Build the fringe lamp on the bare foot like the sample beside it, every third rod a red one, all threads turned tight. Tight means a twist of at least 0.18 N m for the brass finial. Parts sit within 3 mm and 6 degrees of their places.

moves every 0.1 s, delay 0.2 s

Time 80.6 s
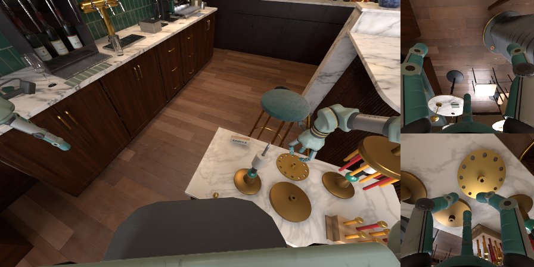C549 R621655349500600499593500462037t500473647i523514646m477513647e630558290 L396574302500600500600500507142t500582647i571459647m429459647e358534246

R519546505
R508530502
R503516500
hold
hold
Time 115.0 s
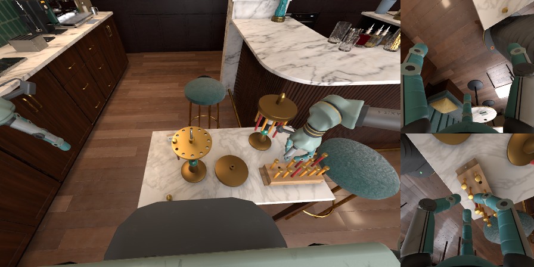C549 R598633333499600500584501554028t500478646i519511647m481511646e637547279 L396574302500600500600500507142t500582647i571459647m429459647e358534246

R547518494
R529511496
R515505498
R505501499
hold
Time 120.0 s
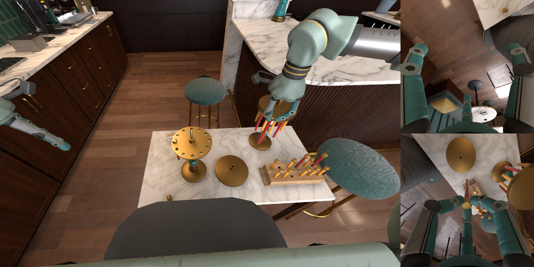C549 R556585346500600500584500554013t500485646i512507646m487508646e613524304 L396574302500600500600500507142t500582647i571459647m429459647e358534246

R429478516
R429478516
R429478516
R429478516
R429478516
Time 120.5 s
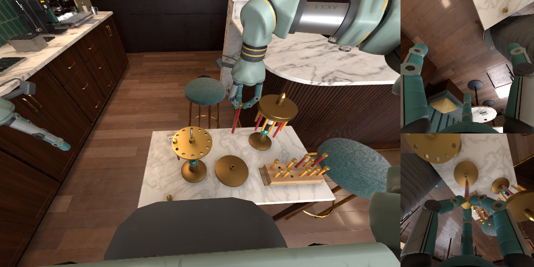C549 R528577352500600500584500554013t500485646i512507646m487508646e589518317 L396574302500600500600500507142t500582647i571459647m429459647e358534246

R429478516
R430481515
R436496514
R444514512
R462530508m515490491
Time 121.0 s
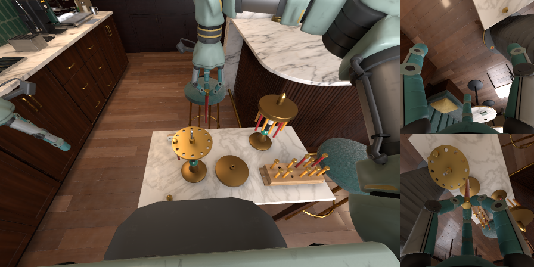C549 R500570359500600500584500554013t500485646i512507646m487508646e561514322 L396574302500600500600500507142t500582647i571459647m429459647e358534246

R479534505501500501500
R493526501
hold
hold
R501501498
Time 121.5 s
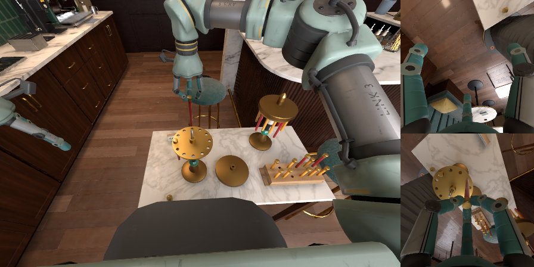C549 R490580361500600500584500554013t500485646i512507646m487507646e552521325 L397574302500600500600500507142t500582647i571459647m429459647e359534246

hold
hold
hold
hold
R503499498
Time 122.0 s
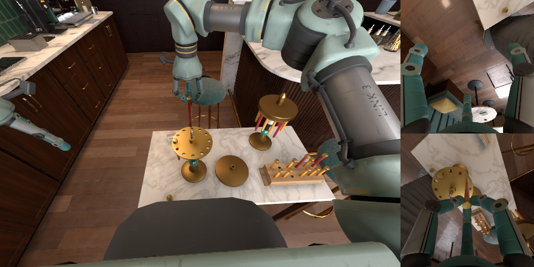C549 R490581361499600501584500554013t500485646i512507646m487507646e552522325 L397574302500600500600500507142t500582647i571459647m429459647e358534246

R504499498
hold
R503498499
hold
hold
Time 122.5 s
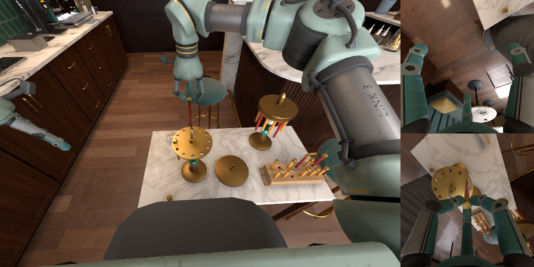C549 R491581361499600501584500554013t500485646i512507646m487507646e553522325 L397574302500600500600500507142t500582647i571459647m429459647e358534246

hold
R502499498
R502500498
R502502497
R502504497
R502505497
R501506497
R501506498
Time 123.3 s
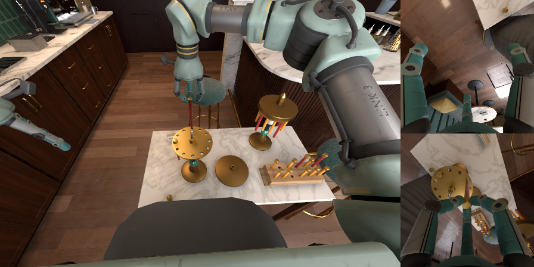C549 R491582361499600501584500554013t500485646i512507646m487507646e553522326 L397574302500600500600500507142t500582647i571459647m429459647e358534246

R501505498
R501505498
hold
R502502498
R502500499i486491492
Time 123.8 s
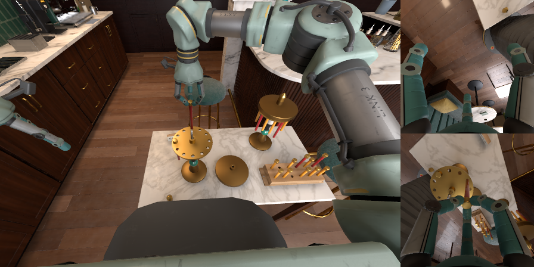C549 R491585361499600501584500554013t500485646i512507646m487507646e554524326 L397574302500600500600500507142t500582647i571459647m429459647e358534246

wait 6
R501498498
hold
hold
R500509498
R501521498
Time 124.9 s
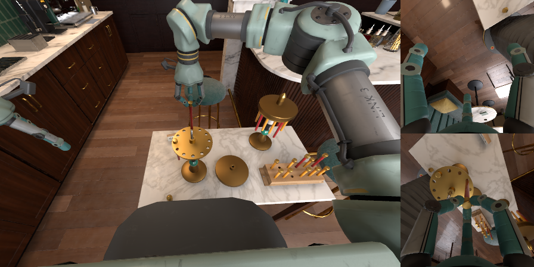C549 R491585361499600501584500554013t500485646i512507646m487507646e554524326 L397574302500600500600500507142t500582647i571459647m429459647e358534246

R501537499
R501547500
R501554500
R501556499
R501553499
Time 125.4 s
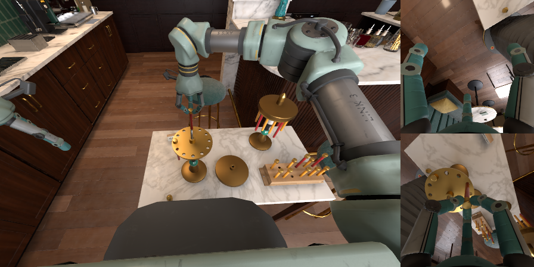C549 R491598361500600500584500554013t500485646i512507646m487507646e554532328 L397574302500600500600500507142t500582647i571459647m429459647e358534246

R501547499
R501536499
R501525499t500509495i489493494m512492493
R501515498t500503499i496498498m504497498
Rt500499500i501500500m499500500
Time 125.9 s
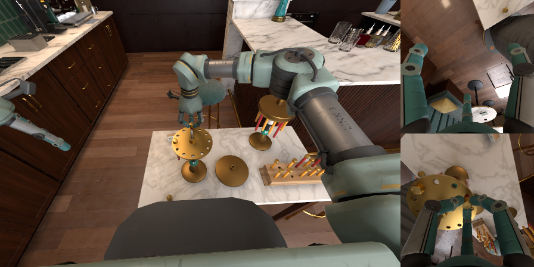C549 R491616361500600500584500554014t500485646i512507646m487507646e553543330 L397574302500600500600500507142t500582647i571459647m429459647e358534246

Rt500498500i502501500m498501500
R501500499t500497500i503502500m497502500
Rt500496500i503502500m497502500
Ri504503500m497502500
hold
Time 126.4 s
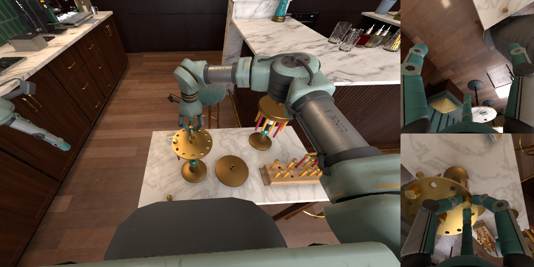C549 R491618361499600501584500554021t500481647i515509646m484509646e553545330 L397574302500600500600500507142t500582647i571459647m429459647e358534246

Rt500499500
Rm499501500
Ri501500500
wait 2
R502484498
R503469498
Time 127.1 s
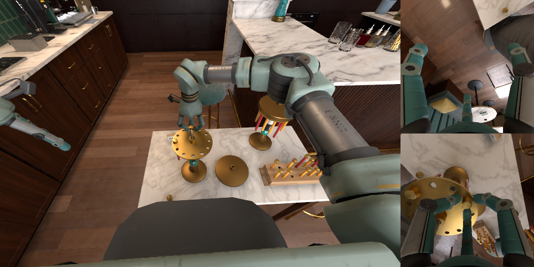C549 R491618361499600501584500554027t500478647i519511647m481511646e553545330 L397574302500600500600500507142t500582647i571459647m429459647e358534246

R511451497
R523444495t500499500e520469496
R542455493e539474494
R558473491
R570495490
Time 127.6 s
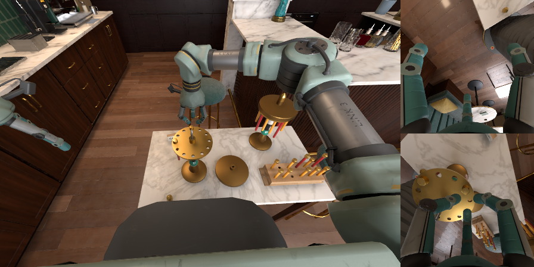C549 R496603360499600501584500554028t500478647i519511647m481511646e560535329 L397574302500600500600500507142t500582647i571459647m429459647e359534246

R574510490
R574518489
R574522488
R573523488
R574523488
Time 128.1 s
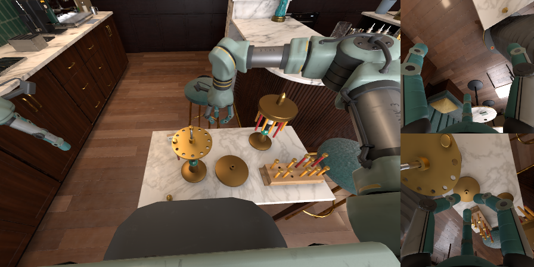C549 R522605357499600501584500554028t500477647i519511647m481511646e585535324 L396574302500600500600500507142t500582647i571459647m429459647e358534246

R574523489
R574523489
R574524489
R574524489
R574523489
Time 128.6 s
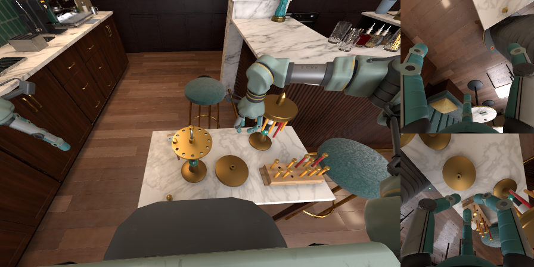C549 R551615354499600501584500554028t500477647i519511647m481511646e607540313 L396574302500600500600500507142t500582647i571459647m429459647e358534246

R574523489
R574523488500500499500
R573523489
R573523488
R573523489
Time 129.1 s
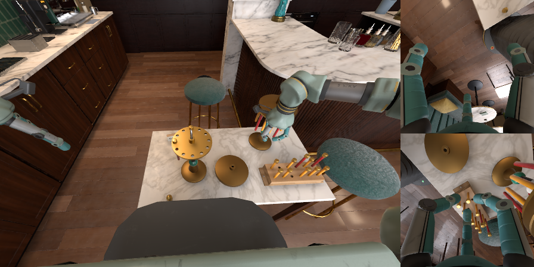C549 R579624350499600500584500554028t500477647i519511647m481511646e624545299 L396574302500600500600500507142t500582647i571459647m429459647e358534246

R574523489
R574523489
R573523489
R571522489
R562519490
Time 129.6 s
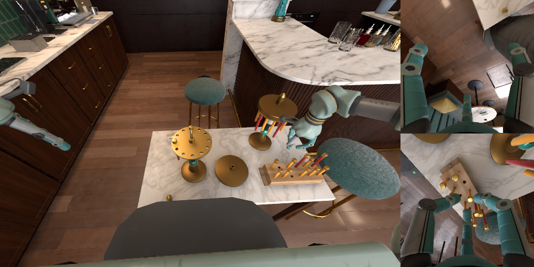C549 R607634347500600500584500554028t500477647i519511647m481511646e633550285 L396574302500600500600500507142t500582647i571459647m429459647e358534246

R551515492
R532509494
R517504497
hold
R501499499
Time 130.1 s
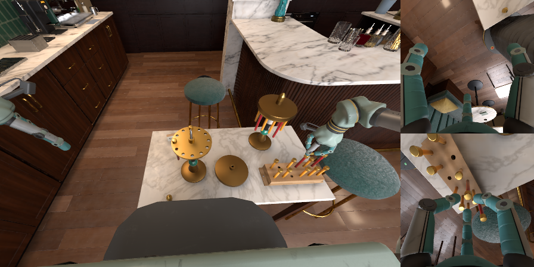C549 R625640344500600500584500554028t500477647i519511647m481511646e636553280 L396574302500600500600500507142t500582647i571459647m429459647e357534246

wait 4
R499498499
R498498499
hold
hold
hold
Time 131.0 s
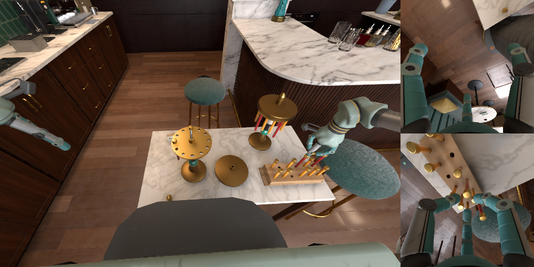C549 R626640344500600500584500554028t500477647i519511647m481511646e636553280 L396574302500600500600500507142t500582647i571459647m429459647e358534246

hold
R499508500
R499517500t500504500i496498500m503498500
R499524500t500505500m504498500
R500525500t500505500i496498500m504498500
R500518499500500500500t500505500i496497500m504498500
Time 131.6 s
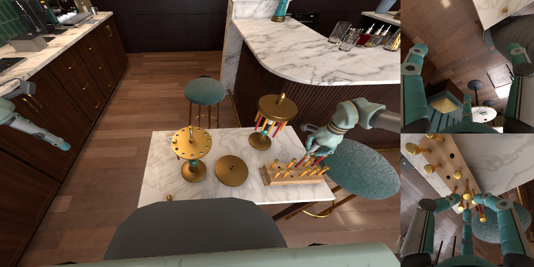C549 R625643345500600500584500554025t500479647i517510647m482510646e636555281 L396574302500600500600500507142t500582647i571459647m429459647e358534246

Rt500505500i496497500m504498500
Rt500505500i495497500m504497500
Rt500503499i495498498m504497498
Rt500507496i489494494m510494494
Rt500512493i484491489m516491490
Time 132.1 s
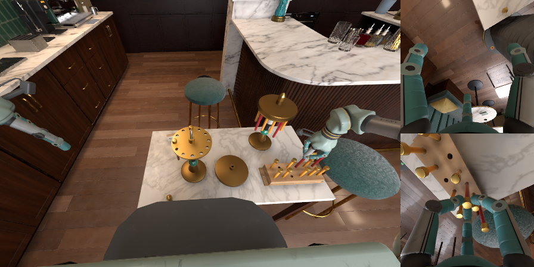C549 R625648345500600500584500554015t500485647i514508648m486508647e635556282 L396574302500600500600500507142t500582647i571459647m429459647e358534246

Rm516491490
hold
R500497499
R500484499
R500469499
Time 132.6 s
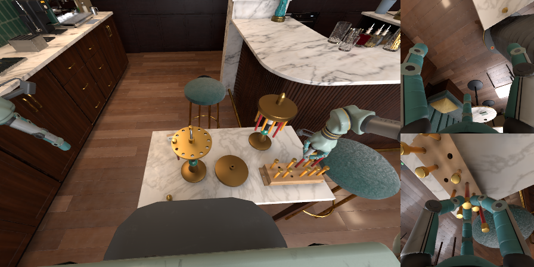C549 R625648345500600500584500554013t500486646i513507646m487508646e635557282 L396574302500600500600500507142t500582647i571459647m429459647e358534246

R499448499
R497434499e506474489 Le500499501
R492425498
R485423497
R476425496
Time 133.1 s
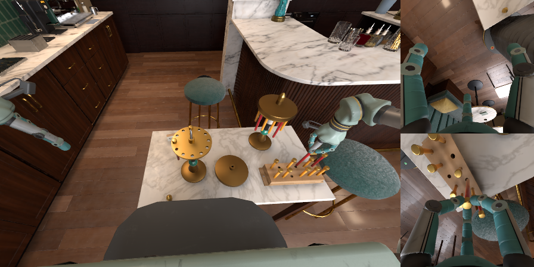C549 R625631345500600501584500554013t500486646i513507646m487508646e637550278 L396574302500600500600500507142t500582647i571459647m429459647e357534246

R467429495
R456436493499501500500
R447443492499502500500
R439452491499503500500
R433460490500504500500
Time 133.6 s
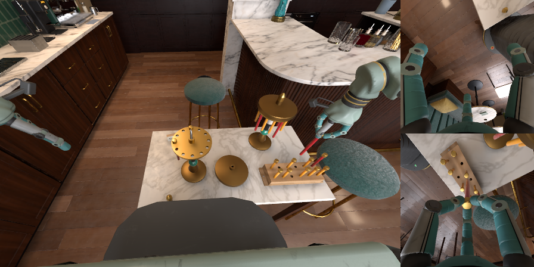C549 R612605343500600500585500553013t500486646i513507646m487508646e637541277 L396574302500600500600500507142t500582647i571459647m429459647e357534246

R428468489
R426473489500503500500e479481531
R425476489500503500500e475479534
R425478489
R425478488500503501500
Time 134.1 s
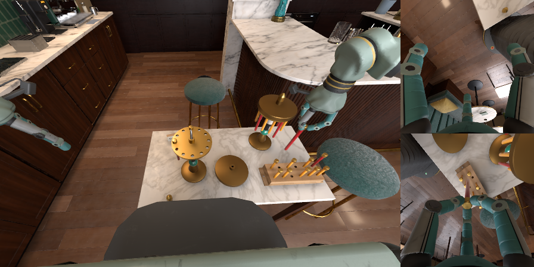C549 R585592340501600500587499550013t500486646i513507646m487508646e631534286 L396574302500600500600500507142t500582647i571459647m429459647e358534246

R425478488500503501500
R425478488500503501500
R425479489499503501500
R425479489499503501500
R425479489500503501500
